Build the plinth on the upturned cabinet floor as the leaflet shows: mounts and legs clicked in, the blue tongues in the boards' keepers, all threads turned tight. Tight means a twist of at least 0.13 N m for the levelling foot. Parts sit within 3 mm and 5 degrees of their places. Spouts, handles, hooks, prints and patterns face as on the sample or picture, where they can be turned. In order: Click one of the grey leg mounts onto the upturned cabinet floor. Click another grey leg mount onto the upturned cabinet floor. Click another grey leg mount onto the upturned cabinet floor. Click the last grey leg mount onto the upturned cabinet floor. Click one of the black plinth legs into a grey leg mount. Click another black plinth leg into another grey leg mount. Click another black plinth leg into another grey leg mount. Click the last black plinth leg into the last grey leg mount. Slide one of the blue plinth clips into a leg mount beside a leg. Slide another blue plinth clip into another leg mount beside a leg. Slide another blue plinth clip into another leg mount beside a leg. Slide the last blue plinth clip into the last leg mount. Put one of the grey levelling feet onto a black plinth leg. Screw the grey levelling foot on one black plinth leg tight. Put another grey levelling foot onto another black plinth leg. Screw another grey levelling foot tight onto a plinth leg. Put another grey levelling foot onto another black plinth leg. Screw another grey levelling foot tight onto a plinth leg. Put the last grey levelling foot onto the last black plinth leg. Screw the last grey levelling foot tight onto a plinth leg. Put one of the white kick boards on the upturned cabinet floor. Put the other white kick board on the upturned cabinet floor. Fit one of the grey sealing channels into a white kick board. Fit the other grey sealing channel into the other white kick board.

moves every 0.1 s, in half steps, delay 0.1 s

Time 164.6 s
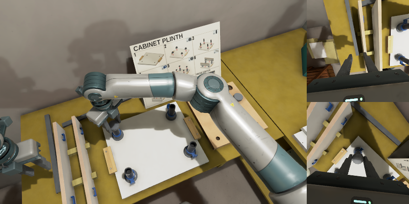C557 R458675334500600500558500581045e543616333 L403664288500600500593500538045e386596204

R502498498500634500500
R502498498502642500500
R502498498502646500500
R502500498502648500500
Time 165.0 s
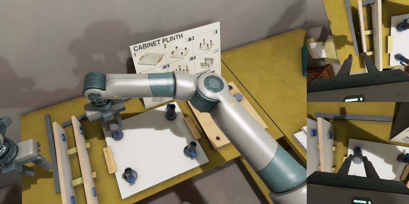C557 R458675334500600500596500528045e543616333 L403664288500600500593500538045e386596204

R502500500500648500500
R504500501500648500500
R504500499502648500500
R504500499502648500500
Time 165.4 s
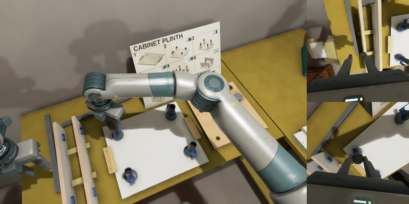C557 R458675334500600499585499447045e543615333 L403664288500600500593500538045e386596204

R504500499502648500500
R504500499500648500500
R504500499500648500500
R504500499500646500500
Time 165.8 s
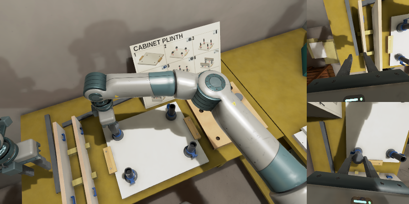C557 R458675334500600500518500402045e543614333 L403664288500600500593500538045e386596204

R502500498500646500500
R502500498500648498500
R502500498500648498500
R502500498500648500500
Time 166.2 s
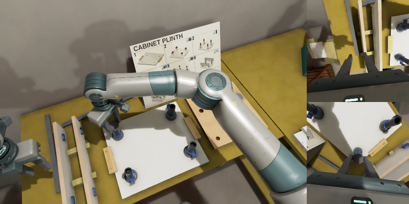C557 R458676334500600500431500427045e543612333 L403664288500600500593500538045e386596204

R504500499500648500500
R504500499500648500500
R502500498500648500500
R502500498500648500500
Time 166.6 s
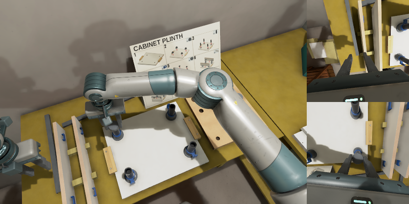C557 R458676334500600500400500492045e544610333 L403664288500600500593500538045e386596204

R502500498500648500500
R502498498500648500500
R502498498500646500500
R502498498500622500500
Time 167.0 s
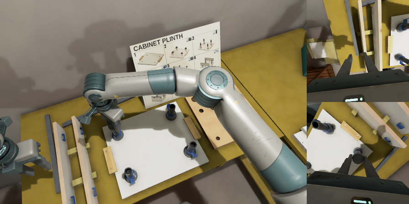C557 R458676334500600500427500568045e543608332 L403664288500600500593500538045e386596204

R502498498500578500500
hold
hold
hold
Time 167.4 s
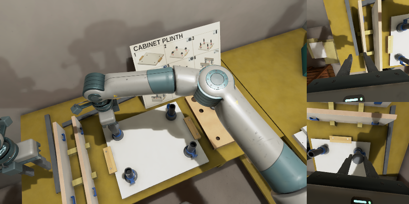C557 R458676334500600500472500596045e543606332 L403664288500600500593500538045e386596204

hold
R502498498500500502510
R502498498500500502509
hold
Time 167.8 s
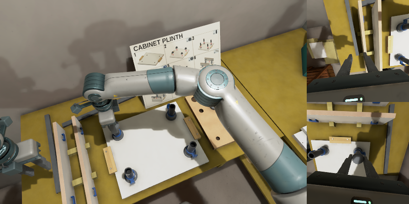C557 R458676334500600500473500596050e543606332 L403664288500600500593500538045e386596204

hold
R502498498500492500500
R502498498500454500500
R502498498500410500500
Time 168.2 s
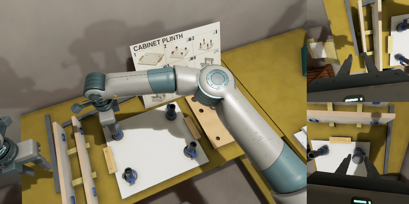C557 R458676334500600500471500596054e543606332 L403664288500600500593500538045e386596204

R504498499500376500500
R504498499500360500500
R504498499500356500500
R502498498500354500500
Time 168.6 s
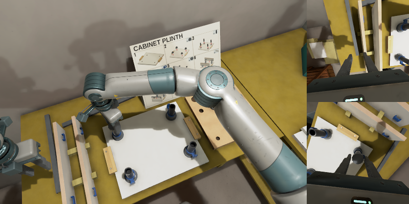C557 R458676334500600500424500565054e543608332 L403664288500600500593500538045e386596204

R502498498502352500500
R502498498500352500500
R502498498500352500500
R502498498500352500500
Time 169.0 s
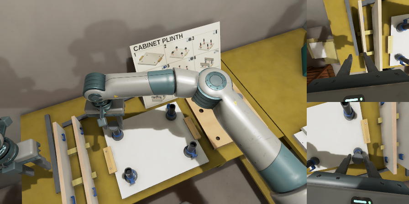C557 R458676334500600500401500487054e543610333 L403664288500600500593500538045e386596204

R502498498500352502500
R502498498500352502500
R504498499500354500500
R504498499500354500500
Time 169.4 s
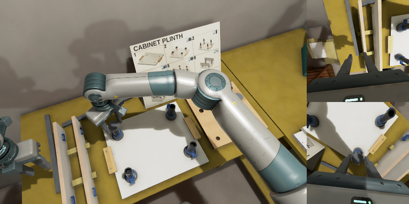C557 R458676334500600500443500418054e543612333 L403664288500600500593500538045e386596204

R502498498500352500500
R502498498500352500500
R502498498500352500500
R502498498500352500500
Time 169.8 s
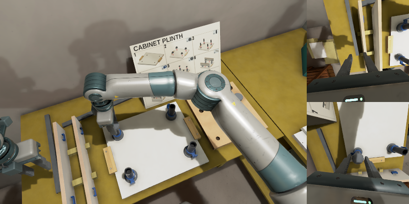C557 R458676334500600500522500402054e543614333 L403664288500600500593500538045e386596204

R502498498500352500500
R502498498500352500500
R502498498500352500500
R502498498500354500500
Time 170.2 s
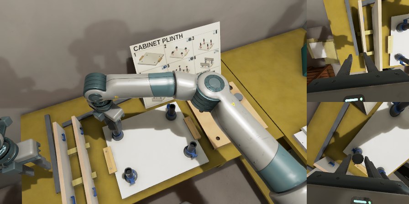C557 R458676334500600500587500451054e543615333 L403664288500600500593500538045e386596204

R504498499500354500500
R504498499500352500500
R504498499500352500500
R502498498500360500500
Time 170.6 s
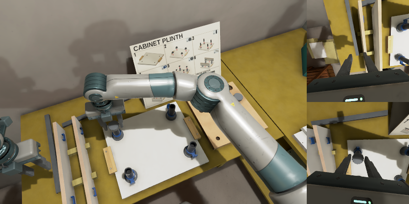C557 R458676334500600500591500541054e543617334 L403664288500600500593500538045e386596204

R502498498500398500500
hold
hold
R502498498500494500487
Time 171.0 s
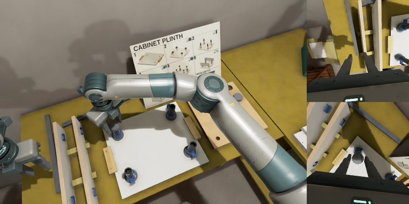C557 R458676334500600500558500581054e543617334 L403664288500600500593500538045e386596204

hold
hold
hold
R502498498500508500500
R502498498500546500500
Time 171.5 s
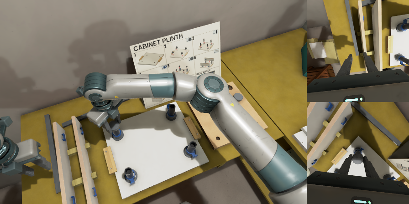C557 R458676334500600500556500583045e543617334 L403664288500600500593500538045e386596204

R502498498500590500500
R502498498500624500500
R502498498500640500500
R502498498500646500500
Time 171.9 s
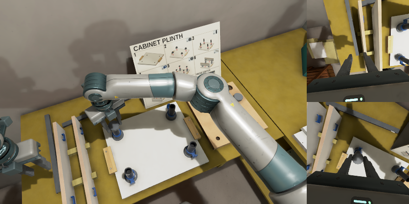C557 R458676334500600500584500555045e543617333 L403664288500600500593500538045e386596204

R504498499500646500500
R504498499500648500500
R504498499500648500500
R504498499500648500500
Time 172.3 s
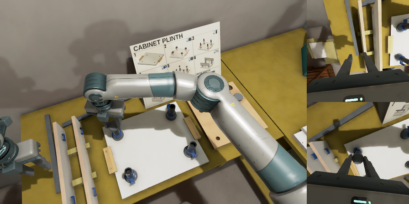C557 R458676334500600500597500476045e543616333 L403664288500600500593500538045e386596204

R502498498500648500500
R502498498500648500500
R502498498500648500500
R502498498500646500500
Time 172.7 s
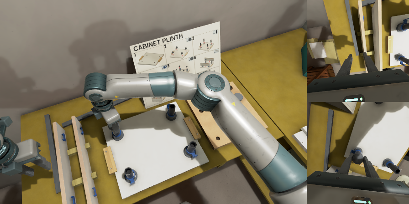C557 R458676334500600500547500412045e543614333 L403664288500600500593500538045e386596204

R504498499500646500500
R504498499500648500500
R504498499500648500500
R502498498500648500500
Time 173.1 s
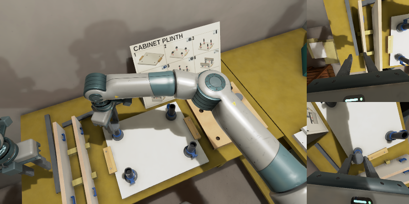C557 R458676334500600500467500406045e543613333 L403664288500600500593500538045e386596204

R502498498500648500500
R502498498500648500500
R502498498500648500500
R502498498500648500500
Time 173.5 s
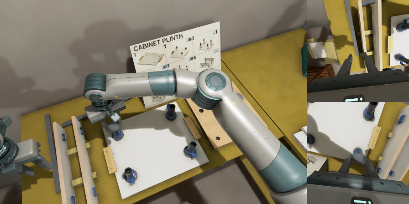C557 R458676334500600500408500461045e543611333 L403664288500600500593500538045e386596204

R502498498500648500500
R502498498500648500500
R502498498500648500500
R502498498500646500500
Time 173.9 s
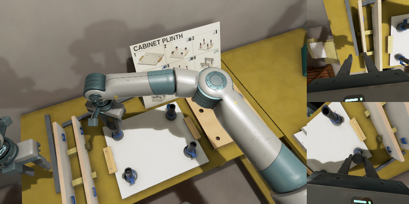C557 R458676334500600500410500543045e543609333 L403664288500600500593500538045e386596204

R502498498500640500500
R502498498500602500500
hold
hold
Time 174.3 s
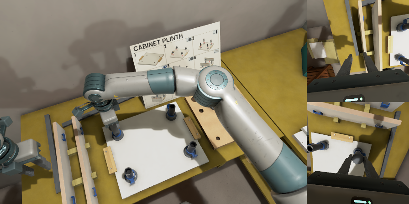C557 R458676334500600500464500593045e543607332 L403664288500600500593500538045e386596204

hold
hold
hold
R502498498500500500510
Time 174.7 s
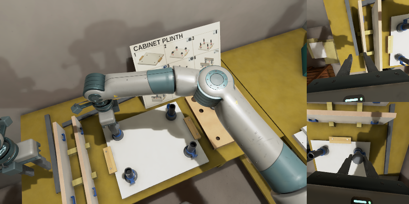C557 R458676334500600500473500596045e543607332 L403664288500600500593500538045e386596204

R502498498500500500509
hold
hold
R504498499500476502500
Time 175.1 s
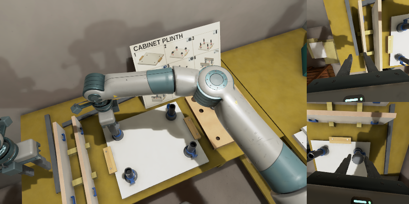C557 R458677334501600500473500596054e543607332 L403664288500600500593500538045e386596204

R504498499500432502500
R504498499500390500500
R502498498502366500500
R502498498502356500500
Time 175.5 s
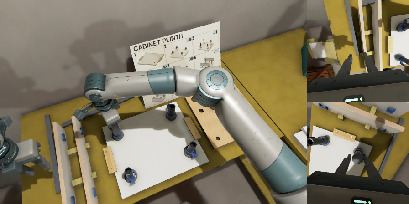C557 R458676334500600500438500579054e544608332 L403664288500600500593500538045e386596204

R502498498500354500500
R504498499500352500500
R502498498500352500500
R502498498500352500500
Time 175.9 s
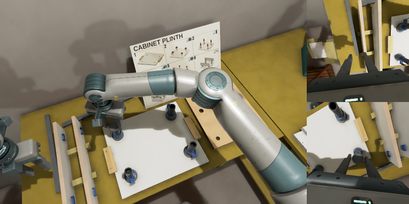C557 R458677334500600500400500508054e543610333 L403664288500600500593500538045e386596204

R502498498500354500500
R502498498500354500500
R502498498500352500500
R502498498500352500500
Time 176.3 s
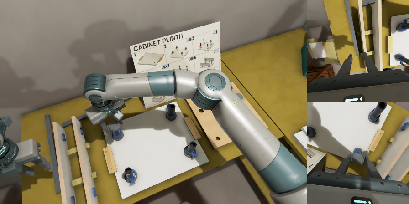C557 R458676334500600500427500432054e543612333 L403664288500600500593500538045e386596204

R502498498500352500500
R502498498500352500500
R502498498500352500500
R504498499500352500500
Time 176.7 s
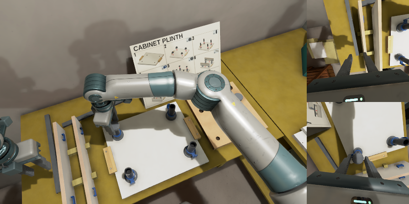C557 R458676334500600500502500400054e543614333 L403664288500600500593500538045e386596204

R504498499500354500500
R504498499500354500500
R502498498498352500500
R502498498500352500500
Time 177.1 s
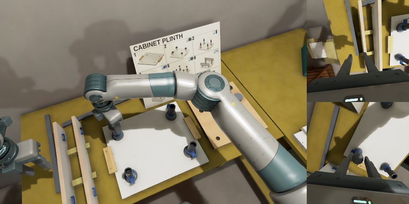C557 R458677334500600500575500434054e543615334 L403664288500600500593500538045e386596204

R502498498500352500500
R502498498500352500500
R502498498500352500500
R502498498500378500500
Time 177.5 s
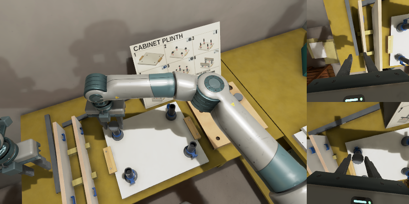C557 R458677334500600500599500511054e543616334 L403664288500600500593500538045e386596204

R502498498500422500500
hold
hold
R502498498500496500495
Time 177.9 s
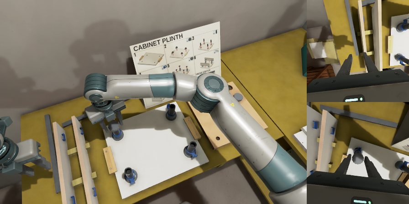C557 R458677334500600500585500553054e543617334 L403664288500600500593500538045e386596204

hold
hold
R504498499500500500495
hold
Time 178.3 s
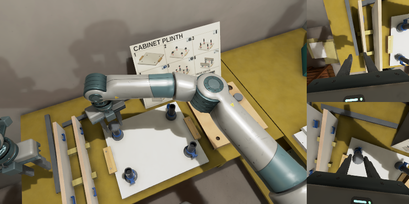C557 R458677334500600500585500553045e543617334 L403664288500600500593500538045e386596204

R502498498500500500495
hold
R502498498500500500495
R502498498500526500500
R502498498500570500500
R504498499500610500500
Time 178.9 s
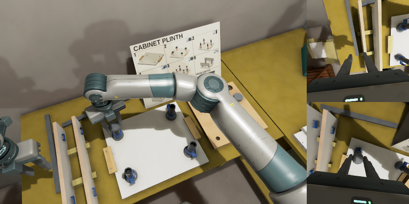C557 R458677334500600500586500551045e543617334 L403664288500600500593500538045e386596204

R504498499500634500500
R504498499500642500500
R502498498500646500500
R502498498500648500500
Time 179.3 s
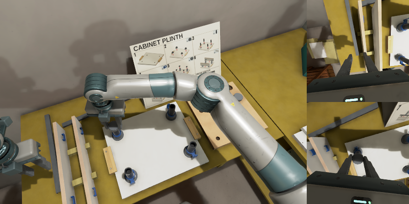C557 R458677334500600500599500486045e543616334 L403664288500600500593500538045e386596204

R502498498500648500500
R502498498500648500500
R502498498500648500500
R502498498500648500500
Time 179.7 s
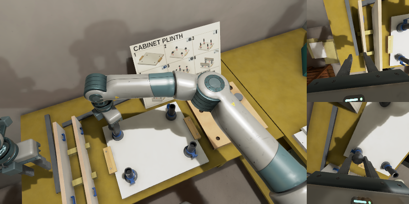C557 R458677334500600500556500417045e543615334 L403664288500600500593500538045e386596204

R504498499500648500500
R504498499500648500500
R504498499500648500500
R502498498500648500500
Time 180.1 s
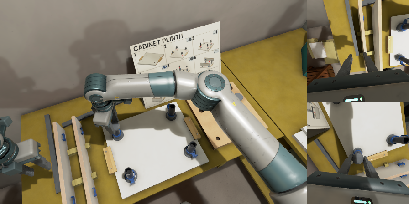C557 R458677334500600500477500403045e543614333 L403664288500600500593500538045e386596204

R502498498500648500500
R502498498500646500500
R502498498500648500500
R502498498500648500500
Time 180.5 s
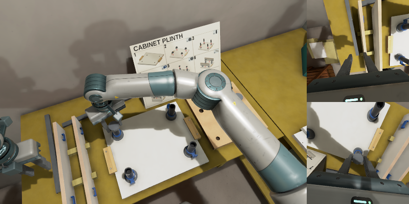C557 R458677334500600500412500452045e543612333 L403664288500600500593500538045e386596204

R502498498500650500500
R502498498500656500500
R502498498500656500500
R502498498500656500500
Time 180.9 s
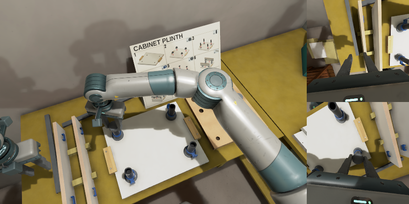C557 R458677334500600500404500529045e543610333 L403664288500600500593500538045e386596204

R504498501500656500504
R504498499500630500500
R504498499500586500500
R504498499500546500500
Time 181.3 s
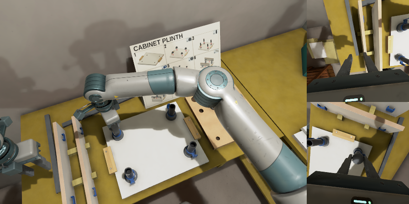C557 R458677334500600500455500589046e544608332 L403664288500600500593500538045e386596204

hold
R502498498500508500504
hold
hold
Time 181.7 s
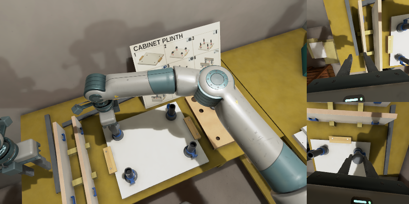C557 R458677334500600500471500596044e544607332 L403664288500600500593500538045e386596204

hold
R502498498500506500517
hold
hold
hold
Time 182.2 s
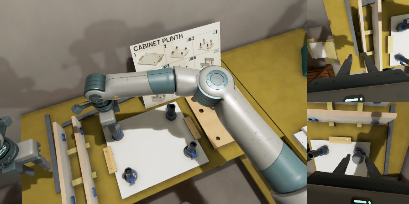C557 R458677334500600500473500596061e543607332 L403664288500600500593500538045e386596204

R502498498500476500500
R502498498500432500500
R502498498500392500500
R504498499500370500500
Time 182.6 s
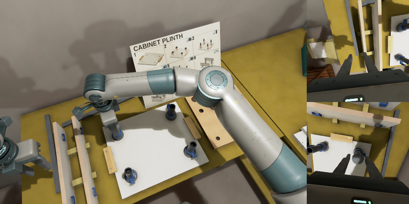C557 R458677334500600500454500589061e543608332 L403664288500600500593500538045e386596204

R504498499500360500500
R502498498500358500500
R502498498500356500500
R502498498500356500500
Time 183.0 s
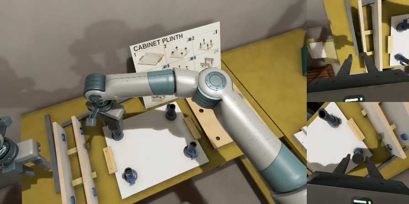C557 R458677334500600500405500531061e543610333 L403664288500600500593500538045e386596204

R502498498500356502500
R502498498500356502500
R504498499500356500500
R502498498500356500500
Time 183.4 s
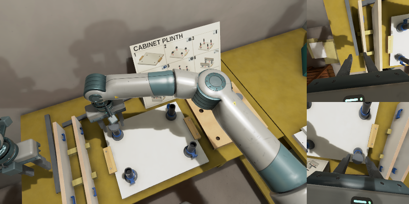C557 R458677334500600500418500443061e543612333 L403664288500600500593500538045e386596204

R502490498500380500500
R502478498500422500500
R512462502500458500500
R527452508500474500500
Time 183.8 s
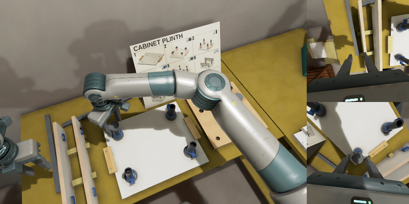C557 R458675334500600500456500410061e543613333 L403664288500600500593500538045e386596204

R552452515500472502500
R579464523500462502500
R598478529500454500500
R608490533500452500500
